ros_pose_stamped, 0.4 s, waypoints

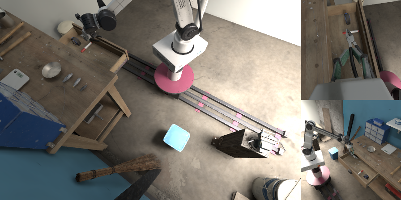R -352 -606 960, -62 -10 -78, -28 96 9, 12. Base. Camera 578 -726 1689, -33 20 -92, 62 78 -5
pose: {position: {x: -0.3520, y: -0.6064, z: 0.9596}, orientation: {x: 0.148, y: -0.932, z: 0.003, w: 0.331}}
gripper: {position: 0.0125}
base: {forward: 0.0000, left: 0.0000, turn_left: 0.000}

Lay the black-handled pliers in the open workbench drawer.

pose: {position: {x: -0.3509, y: -0.6074, z: 0.7989}, orientation: {x: 0.132, y: -0.935, z: 0.050, w: 0.325}}
gripper: {position: 0.0000}
